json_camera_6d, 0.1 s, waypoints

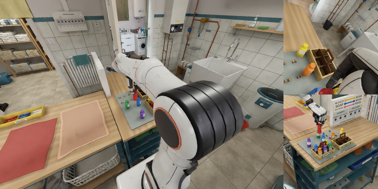R -53 -30 752, 1 78 63, 43 -57 70, 6, tips 21 45 176, 23 84 178, 10 62 92, -14 59 81, -31 58 73. Base. Camera 670, 0 -76 -65
{"arm": {"position": [-0.053, -0.030, 0.752], "rotation": [-0.903, -0.264, 0.338, 0.429, -0.569, 0.702], "gripper": 0.006, "thumb": [0.021, 0.045, 0.176], "index": [0.023, 0.084, 0.178], "middle": [0.010, 0.062, 0.092], "ring": [-0.014, 0.059, 0.081], "little": [-0.031, 0.058, 0.073]}, "base": [0.000, 0.000, 0.000]}

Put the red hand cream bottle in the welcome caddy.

{"arm": {"position": [-0.038, -0.073, 0.803], "rotation": [-0.995, -0.063, 0.077, 0.099, -0.643, 0.760], "gripper": 0.000, "thumb": [0.023, 0.058, 0.172], "index": [0.025, 0.071, 0.174], "middle": [0.010, 0.064, 0.089], "ring": [-0.015, 0.061, 0.080], "little": [-0.030, 0.058, 0.073]}, "base": [0.000, 0.000, -0.001]}
